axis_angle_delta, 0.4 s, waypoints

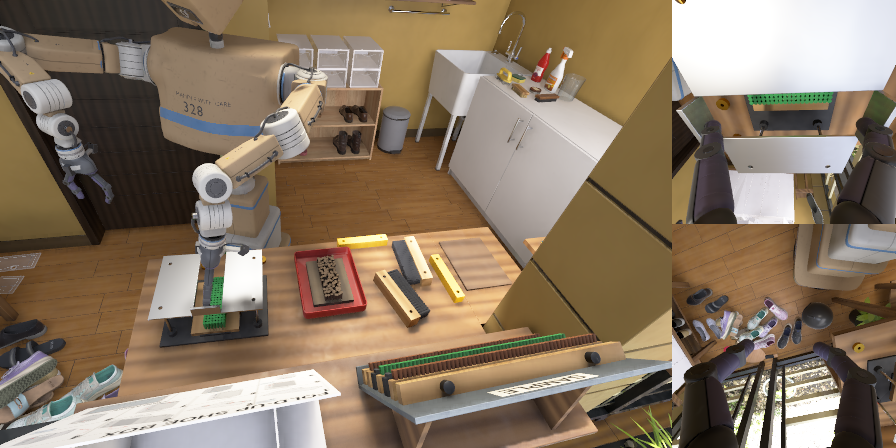R 336 -306 985, 0 0 -100, -5 100 0, 69, tips 0 -43 146, 0 43 146. L 503 132 942, 1 -20 -98, 94 33 -6, 126, tips 0 88 136, 0 -83 144. Base. Camera 1018 505 1689, -73 -8 -68, -18 98 8

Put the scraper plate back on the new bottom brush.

right position: 0.0 0.0 0.0; rotation: 1.00 0.06 -0.01 0.1; gripper: 7.0; thumb: 0.0 -0.1 0.0; index: 0.0 0.0 0.0
left position: 0.1 0.2 -0.4; rotation: -0.20 -0.98 -0.02 0.4; thumb: 0.0 1.6 -1.2; index: 0.0 -2.2 -2.5
